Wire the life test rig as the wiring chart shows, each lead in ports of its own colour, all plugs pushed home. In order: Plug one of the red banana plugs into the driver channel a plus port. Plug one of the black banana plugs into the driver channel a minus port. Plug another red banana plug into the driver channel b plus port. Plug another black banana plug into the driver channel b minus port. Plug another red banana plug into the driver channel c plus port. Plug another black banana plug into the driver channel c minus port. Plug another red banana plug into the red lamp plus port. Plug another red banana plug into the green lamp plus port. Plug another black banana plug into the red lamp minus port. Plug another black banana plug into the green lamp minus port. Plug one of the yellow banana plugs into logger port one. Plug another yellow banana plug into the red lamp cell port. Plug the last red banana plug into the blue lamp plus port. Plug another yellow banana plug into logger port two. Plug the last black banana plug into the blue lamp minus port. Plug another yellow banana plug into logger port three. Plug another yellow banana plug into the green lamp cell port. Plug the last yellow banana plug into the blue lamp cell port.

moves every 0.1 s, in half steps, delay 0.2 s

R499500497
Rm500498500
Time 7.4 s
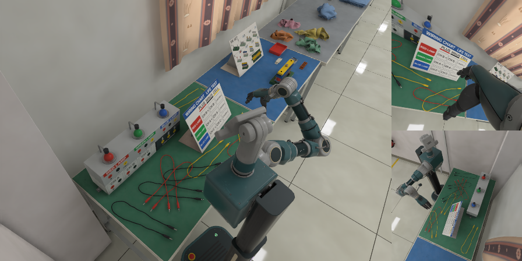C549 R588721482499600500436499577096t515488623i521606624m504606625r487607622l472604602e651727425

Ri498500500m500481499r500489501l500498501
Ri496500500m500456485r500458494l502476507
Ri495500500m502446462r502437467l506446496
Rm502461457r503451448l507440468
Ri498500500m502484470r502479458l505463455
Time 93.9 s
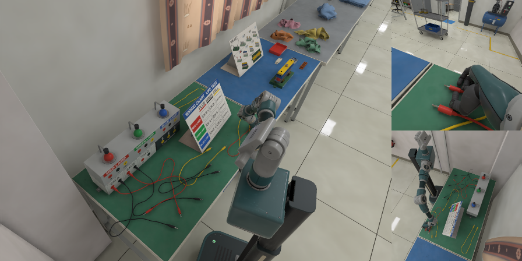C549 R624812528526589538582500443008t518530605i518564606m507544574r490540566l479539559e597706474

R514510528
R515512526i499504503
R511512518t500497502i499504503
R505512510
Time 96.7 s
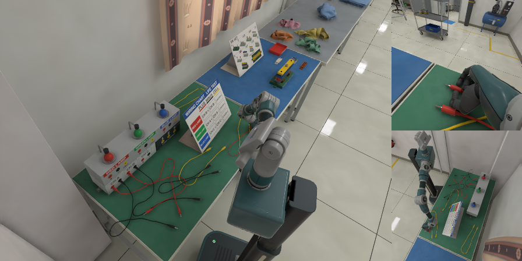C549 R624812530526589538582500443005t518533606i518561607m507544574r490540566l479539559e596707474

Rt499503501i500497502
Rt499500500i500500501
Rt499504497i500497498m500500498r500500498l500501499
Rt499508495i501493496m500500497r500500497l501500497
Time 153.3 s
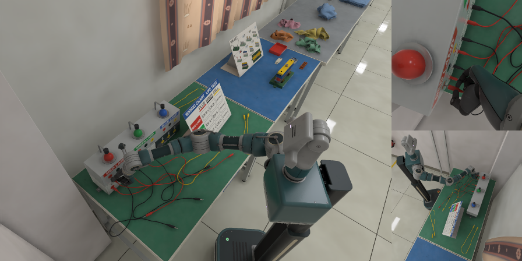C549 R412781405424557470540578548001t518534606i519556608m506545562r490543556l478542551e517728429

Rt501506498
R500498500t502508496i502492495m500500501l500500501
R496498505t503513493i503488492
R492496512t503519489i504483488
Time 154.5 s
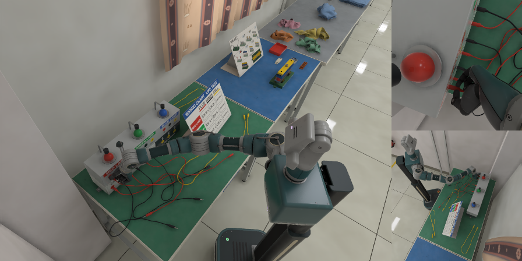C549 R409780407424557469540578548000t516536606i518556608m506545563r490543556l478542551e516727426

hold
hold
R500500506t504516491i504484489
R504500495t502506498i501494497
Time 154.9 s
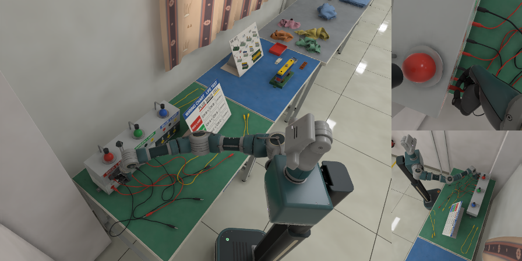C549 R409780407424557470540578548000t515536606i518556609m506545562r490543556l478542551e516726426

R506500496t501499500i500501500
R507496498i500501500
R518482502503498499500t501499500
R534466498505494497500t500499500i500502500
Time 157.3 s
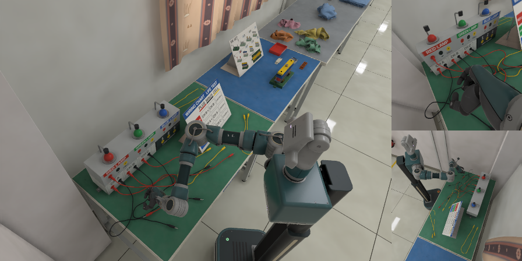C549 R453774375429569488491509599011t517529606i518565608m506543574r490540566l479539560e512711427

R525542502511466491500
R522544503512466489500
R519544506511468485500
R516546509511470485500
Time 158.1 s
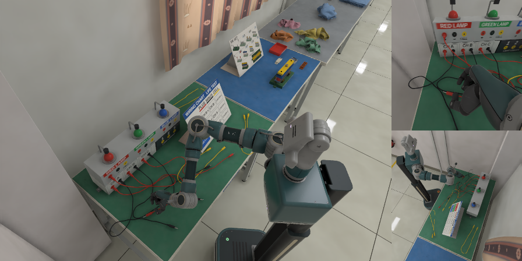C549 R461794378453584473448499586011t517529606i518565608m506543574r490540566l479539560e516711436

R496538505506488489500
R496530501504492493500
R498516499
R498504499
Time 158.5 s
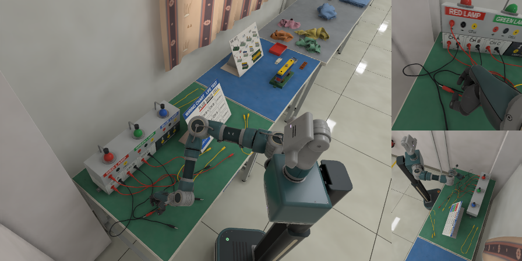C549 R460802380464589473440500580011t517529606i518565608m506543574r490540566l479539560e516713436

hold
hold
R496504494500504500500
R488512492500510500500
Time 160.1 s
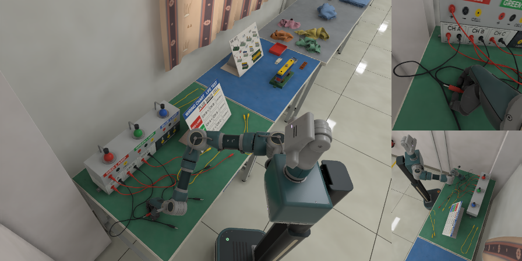C549 R454813378460589477449500586010t518529606i518564606m506543574r490540566l479539560e514722427

R505510497
Ri499502503
hold
hold
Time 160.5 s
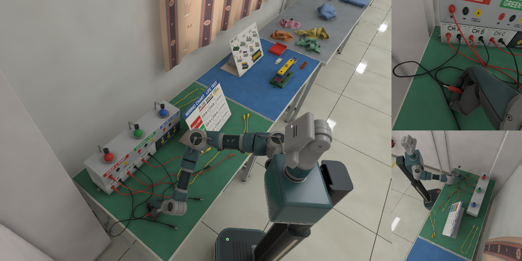C549 R454812378460589477450500586010t518529606i518564607m506543574r490540566l479539560e514722426

Rt499499501
Ri499503503
R499512491
R493512483
R486512479i499504503
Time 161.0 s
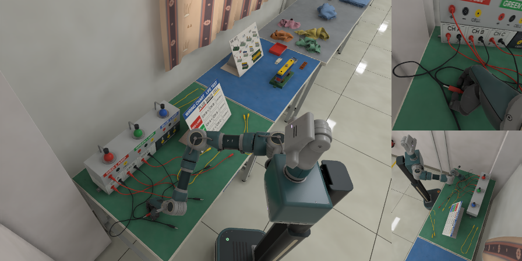C549 R453812378460589477450499586010t517529606i518564607m506543574r490540566l479539560e514722426

R481512479
R483512482
R490512486
R503512497i499503503
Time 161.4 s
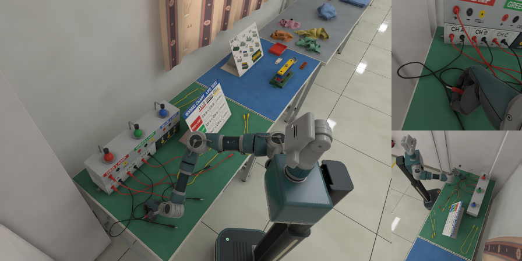C549 R450812375460589477450499586010t517529606i518565607m506543574r490540566l479539560e513723422

R517512506
R528512511i499503503
R535512516
R530512512
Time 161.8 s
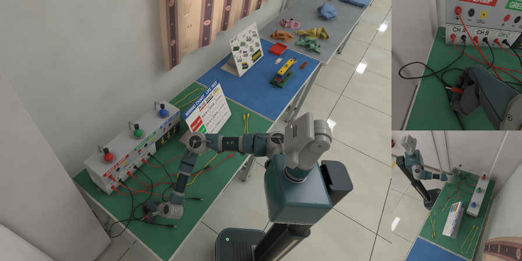C549 R452812376460589477449499586011t518529607i518565608m506544574r490540566l479539560e514723424

R519512506i498503503
hold
hold
R500498494
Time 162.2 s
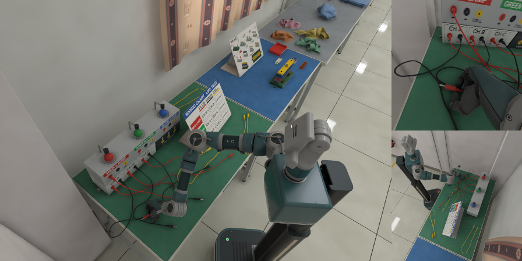C549 R454812377460589477449499586011t517528607i518565608m506544574r490540566l479539560e514722426

R494484485
R492466487
R496454492i500500499e492468504
R501458498t500501499i500498497
R503470499i501498497
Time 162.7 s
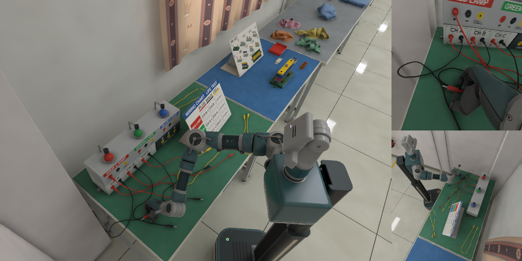C549 R452807375461589477450500586013t517528607i517568611m506544574r490540566l479539560e513718426

R503484499
Ri500499500
hold
hold
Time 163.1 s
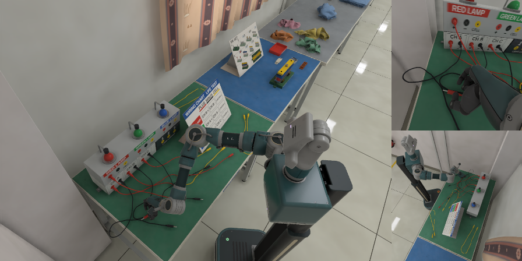C549 R452803375461589477450500586010t517529606i517565608m506544574r490540566l479539560e513716427

R501504496502490501500
R501512496502480501500
R501518498500470500500
R501522498499468502500
R501528498499470502500
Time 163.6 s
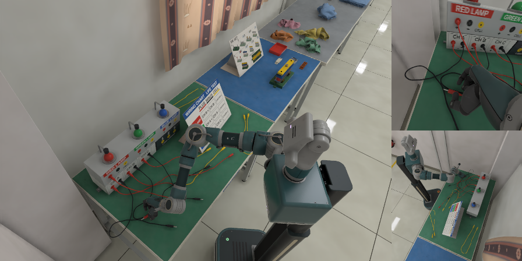C549 R452804375463589474442500581010t517529606i517565608m506544574r490540566l479539560e513716429

R502532494500476500500
R501530496500486500500
R501524498500494500500
R503518499
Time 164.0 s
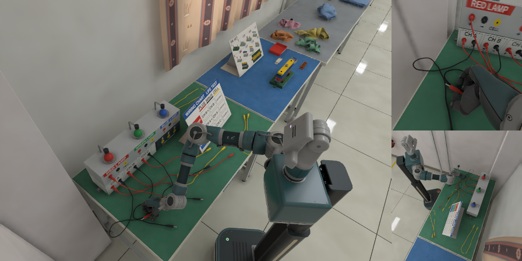C549 R452811374469589467427499568010t517529606i517565608m506544574r490540566l479539560e515718431

R503512499
hold
R503512499t500504501i500496501
hold
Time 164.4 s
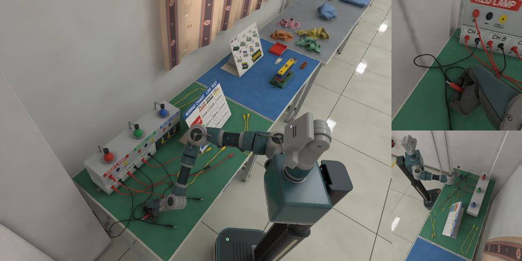C549 R452813374469589467426499567010t517529606i518564607m506544574r490540566l479539560e515719430

R505512497i500496501
Rt499503500i500496501
Ri500496501
Rt499500500i500496501
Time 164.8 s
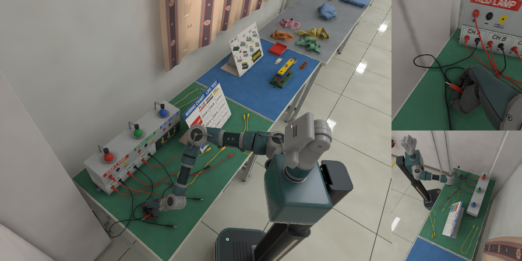C549 R452813374469589467426499567004t518533606i518560607m506544574r490540566l479539560e515719430

Rt499497501i500496501
Ri500496501
Ri500496501
Ri500496501
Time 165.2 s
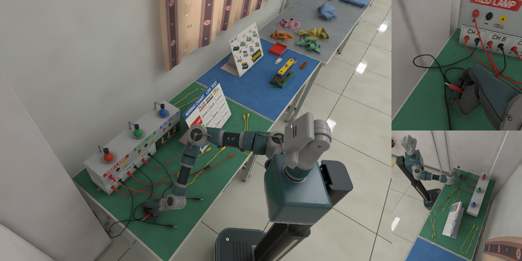C549 R451813375468589467426499568004t518532606i519557607m506544574r490540566l479539560e515719430

Ri500496500
Ri501496500
Ri501495500
Rt500503499i500498499
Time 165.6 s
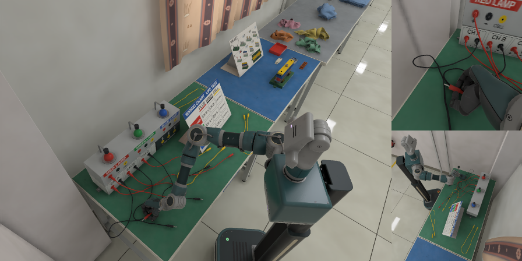C549 R451813375468589467426499568004t518531606i519555608m507543574r490540566l479539560e515719430

Rt500507498i501495497m500500497r500500498l500500498
Rt500511496i501491495r500500497l501500497
R508508496t501510496i502489495m500500497r500500497
R508504496m500500497r500500497l501501497
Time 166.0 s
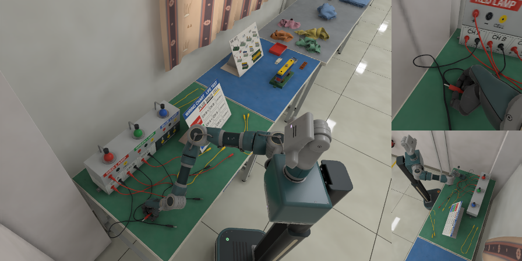C549 R451813375469589467426499567001t518534606i519555607m507544572r490540564l479539558e515719430

R508496496t500509496m500500497r500500497
R508486496t500510495m500500497r500500497l500500498
R504476499i502488493m500500497r500501497l500500498
R504466501t501507497i502491495m500500497l500500498
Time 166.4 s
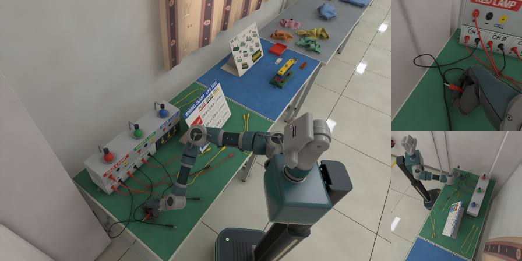C549 R452812374469589467426500567000t518535606i519555608m507544568r490540560l479540555e515718431

R506472502t500504499i500493497m500500497r500501497l500501498
Rm500500497l500501498
Rr500501498
R501500496m500501498l500501499
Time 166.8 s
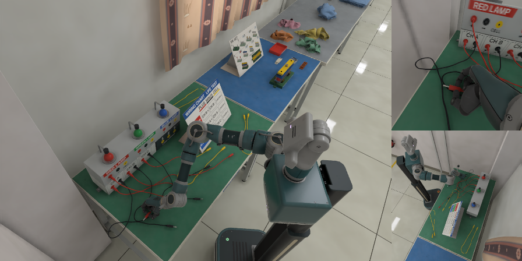C549 R453807375469589467426500567001t517534606i519556609m507544565r490541557l478541552e515715433

hold
R501486498
R500464500498504499500e497476503
R499440502496514499500e498462508
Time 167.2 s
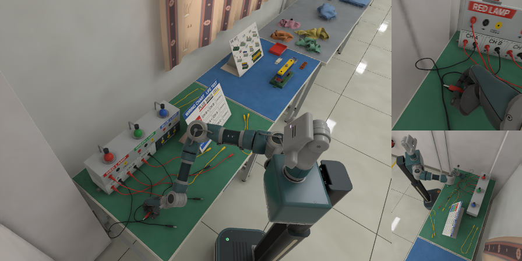C549 R453806374469589467426500567001t517534607i518555609m507545563r490542556l478542551e515715433

R498422506492524498500e499458510
R496424511489530494500e501460515
R494438517487532494500t501506496i502492495r499501500
R494456523487532496500t501507496i502491495
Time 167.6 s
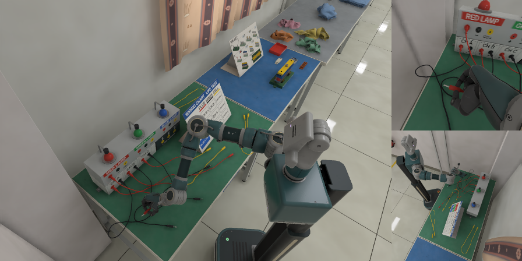C549 R452792376466588467437505578001t517534607i518555609m507545563r490542556l478542551e515706436

R497466528487534496500t500506497i501492495
R498474533487534496500t500504498i501493496
R498478537487534496500
R497482541487534496500
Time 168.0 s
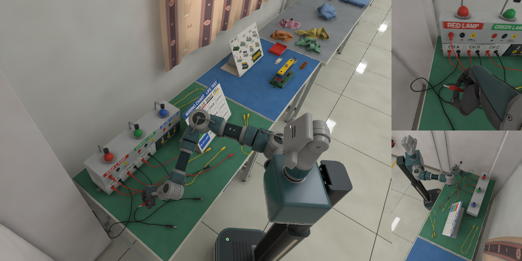C549 R451785381461586467455514588001t517534606i518555609m507545563r490543556l478542551e516703440

R498484544486534498500
R500488546486532498500
R502490551486532498500
R501492555487534496500
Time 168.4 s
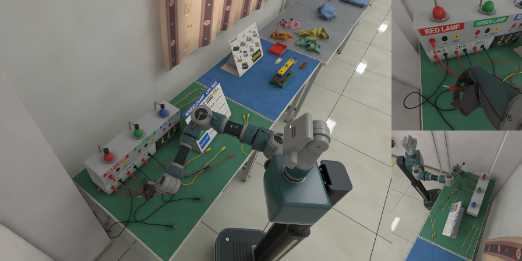C549 R450781391455583468480526595001t517534606i519555609m507545563r490543556l478542551e519703445

R500492557486534498500
R502494559486534498500
R502494564486534498500
R504494566486534498500e524498531
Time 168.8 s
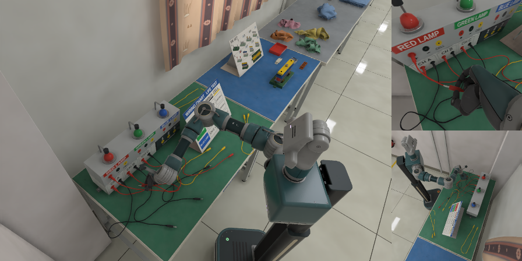C549 R450780402449581471501535594001t517534606i519555609m507545563r490543556l478542551e523704452

R502496570486534498500e526498531
R502498572485532499500e527502532
R501502576485534499500e529506533
R498500577485534499500e525506527
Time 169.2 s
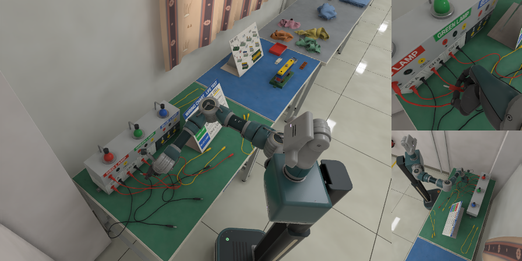C549 R450779419443579476526545585001t517534606i519555609m507545563r490543556l478542551e529704458

R496502578486534498500e520504521
R494504570488530498500
R490506556491526501500
R490508539493522502500
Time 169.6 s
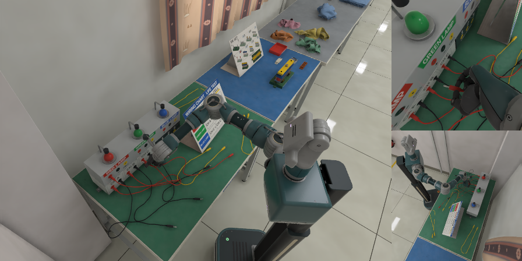C549 R449780434439577481544552573001t517534606i519555609m507545563r490543556l478542551e534704463

R491506522496516501500
R493504508497510501500
R497500501
hold
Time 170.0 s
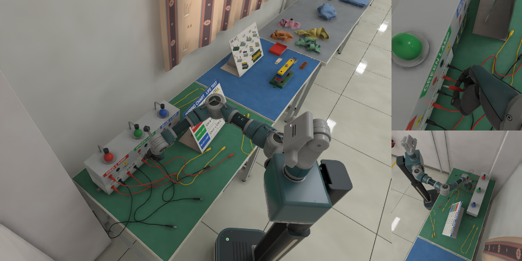C549 R447781442436576487553556563001t517534606i519555609m507545563r490543556l478542551e534706463

hold
hold
hold
R494494504497506497500
R487490508496510494500
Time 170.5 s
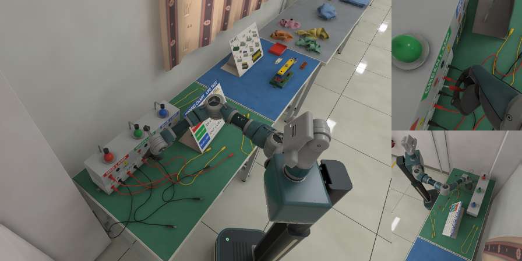C549 R447782442436576487554556563001t517534606i519555609m507545563r490543556l478542551e534706463

R486492510496510494500
R489494507
R492496506
R495498503
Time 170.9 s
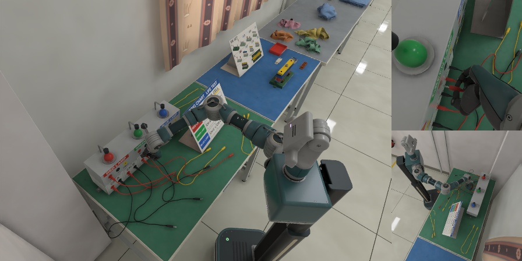C549 R444780444438577488559556558001t517534606i519555609m507545563r490543556l478542551e532706461

R495498503
R495498503
R495498503
R497500503
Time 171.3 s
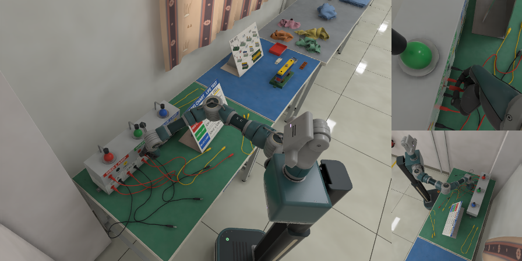C549 R442780445438577488559556558001t517534606i519555609m507545563r490543556l478542551e531706461

hold
Rt501505498i501492496
R501498498t501506497i501491495
Rt501507496i501490494
Rt501510495i502487492
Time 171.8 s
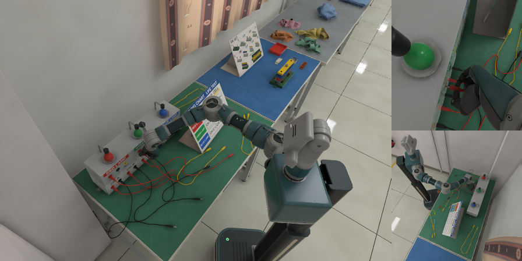C549 R442780446438577488559556558001t517534606i519555609m507545563r490543556l478542551e531706460

R498498499t502515491i504483488m500500501
R497498501t502514493i503484490
R494498504501502503500t502511494i503486491m500501500
R491498508505504504500t503513493i503484490m500500499
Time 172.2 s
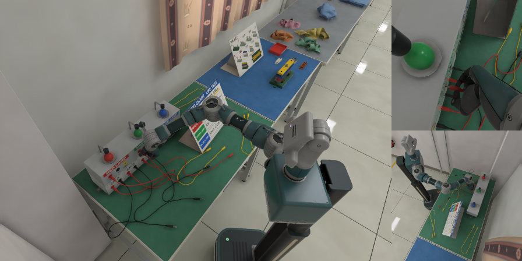C549 R441780446438577488559556558000t516535606i519555608m507545563r490543556l478542551e531706460

R489498509t503516491i503483488
R491498508502502501500t503518490i504481486
R492496512t504519488i504479484
R489496513t505520488
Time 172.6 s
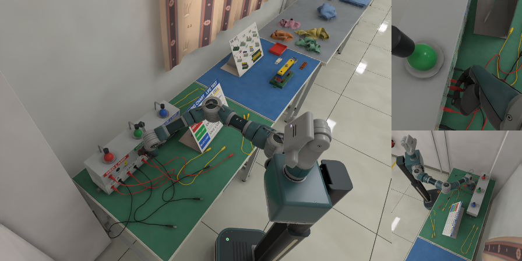C549 R440780447437577491559556558000t515535605i519555608m507545562r490543556l478542551e530706459

R487496513
R485494514
R487494515
hold
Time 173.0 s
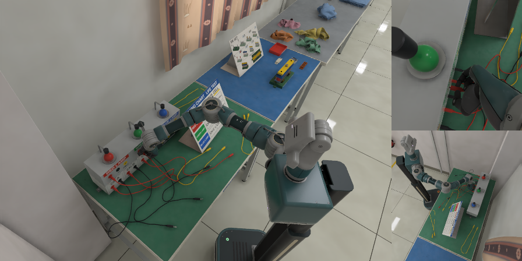C549 R439780448437577491559556558000t514536605i519555608m507545562r490543556l478542551e529707458

hold
R497496501t505515491i503483489
R503498497t502505497i501494497
R503498497t500499500i500500501
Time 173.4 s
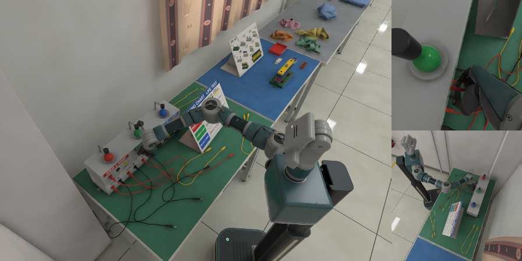C549 R439780448437577491559556558000t514536605i519555608m507545562r490543556l478542551e529707458

R504496499i500499500
R513484500500504500500t500499500i500500499
R525470500501510498500t500499499i500501499
R540464494499520497500t500496499i500505499m500500501
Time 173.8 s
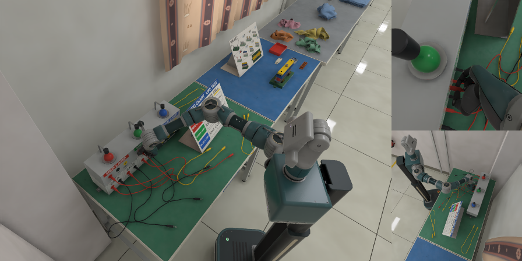C549 R439780448436577491559556558002t514534606i519557609m507545562r490543556l478542551e530706460

R547468484496530494500t501494500i499509499m500499505r500498504l500500503
R555482480490534492500t503496501i499507500m500498507r500499504l500499504
R557492479485534493500m500498507r500499507l501498506
R561502480481534494500m500500506r500499505
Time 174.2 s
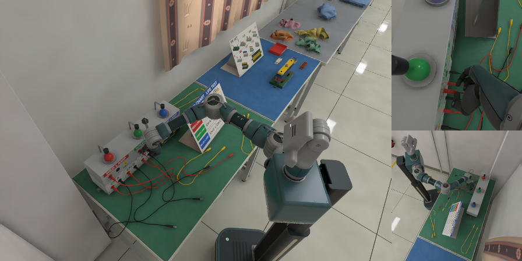C549 R449774446438578501571556543010t515528606i518564607m507543567r490541559l478541554e533703463

R564508479479534493500m500501504r500499505l500500502
R562512476479532493500m500501503r500500502l500500502
R561516476480532491500r500500502
R559516475480532491500
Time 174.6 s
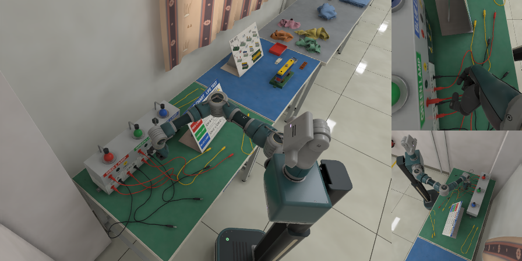C549 R461775442442581505581557517011t517528606i518565608m507543573r490540565l478540558e539704468

R557518474482534492500e525504519
R554518471483534493500l501499501
R549518472483534493500
R547518471486536491500
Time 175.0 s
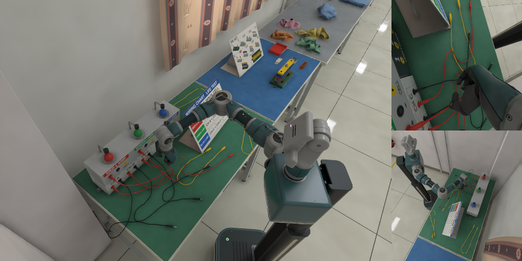C549 R472779438447584507584554493011t517528606i518565608m507544574r490540566l478540559e544706472

R545516472488536492500
R543516470489536490500
R541516471489536490500
R539516471491536489500
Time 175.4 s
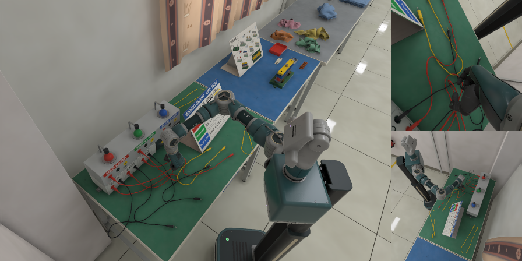C549 R481783432454588511582547466011t517528606i518565608m507544574r490540566l479539560e547708474

R536514472494536487500
R533512471494536487500
R532512473494536487500
R530512472494534485500
